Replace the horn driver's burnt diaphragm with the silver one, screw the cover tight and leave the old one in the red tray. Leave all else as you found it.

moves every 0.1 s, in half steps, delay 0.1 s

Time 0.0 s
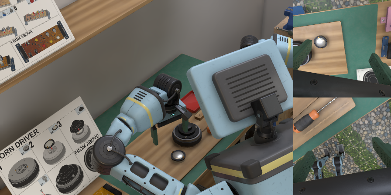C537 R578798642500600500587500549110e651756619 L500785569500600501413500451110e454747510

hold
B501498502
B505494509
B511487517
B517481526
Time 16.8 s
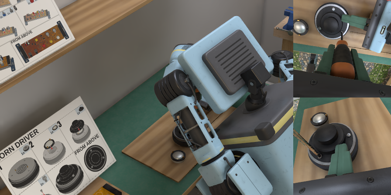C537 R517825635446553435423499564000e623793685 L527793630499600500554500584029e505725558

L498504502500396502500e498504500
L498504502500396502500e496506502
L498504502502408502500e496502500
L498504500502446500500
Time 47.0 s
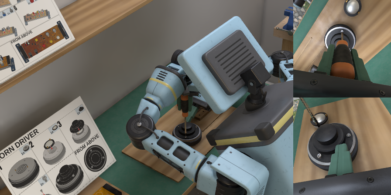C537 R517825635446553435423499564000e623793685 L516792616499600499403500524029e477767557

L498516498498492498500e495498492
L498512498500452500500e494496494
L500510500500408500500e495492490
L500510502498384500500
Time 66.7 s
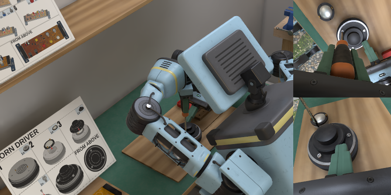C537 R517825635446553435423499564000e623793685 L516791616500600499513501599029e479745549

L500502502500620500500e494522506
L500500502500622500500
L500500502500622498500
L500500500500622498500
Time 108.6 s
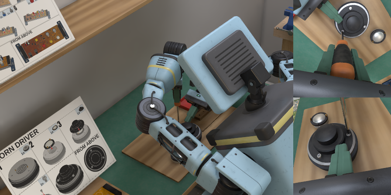C537 R517825635446553435423499564000e623793685 L509791633500600500470500405029e484754561

L500498500500622500500
L498500502498620498500
L500508502498586500500
L500518502500538500500
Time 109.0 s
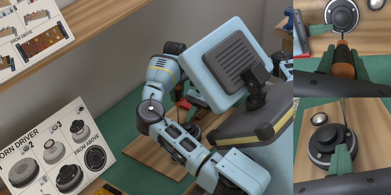C537 R517825635446553435423499564000e623793685 L509791633501600500408501461029e484757562

L500514500500476500500
L498510500500424500500
L498510502500394500500
L498508502500382500500
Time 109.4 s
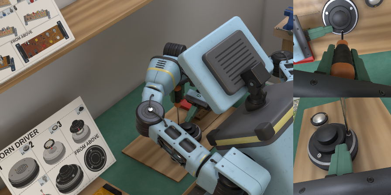C537 R517825635446553435423499564000e623793685 L509793633500600501422501438029e484757562

L500508502500378500500
L500508502500378502500
L500506502500376502500
L498506502500376500500
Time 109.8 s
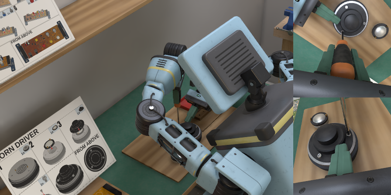C537 R517825635446553435423499564000e623793685 L509793633499600500498500400029e485754561

L498506502500376500500
L498506502500376500500
L500506502500376502500
L500506502500376502500
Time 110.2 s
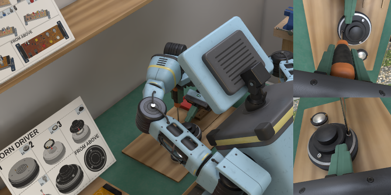C537 R517825635446553435423499564000e623793685 L509793633500600499577500437029e485752561

L498506502500378502500
L498506502500376502500
L498506502500376502500e506478494
L498506502500376502500
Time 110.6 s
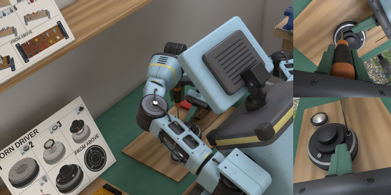C537 R517825635446553435423499564000e623793685 L509793633500600499598500520029e486748560

L498506500500376502500
L498506502500376502500
L498506502500376502500
L500506502500376502500
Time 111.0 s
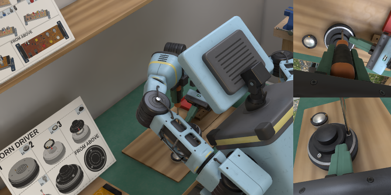C537 R517825635446553435423499564000e623793685 L509793633501600499545501589029e488744559

L500506502500376502500e512474495
L498506502500376502500
L498506502500404500500
L498506502500452500500
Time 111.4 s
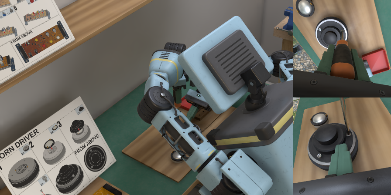C537 R517825635446553435423499564000e623793685 L509793633501600500460501592029e490740558

hold
L498506502498496500500
hold
hold
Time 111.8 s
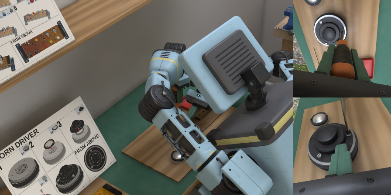C537 R517825635446553435423499564000e623793685 L509793633501600499449501586029e490739559

L500498500
L500492500500508500500
L498490500500550500500
L498494500500594500500
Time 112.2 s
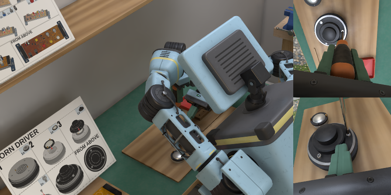C537 R517825635446553435423499564000e623793685 L509791633500600499463501593029e490740559

L498500500500616498500
L498502502500620498500
L498500502500620498500
L500500502500622500500e496514504
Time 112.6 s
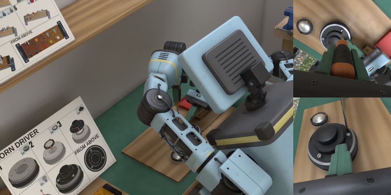C537 R517825635446553435423499564000e623793685 L509791633500600499547501588029e488745560

L500500500500620500500
L500500500500620500500
L498502500500622498500
L498502502500622498500
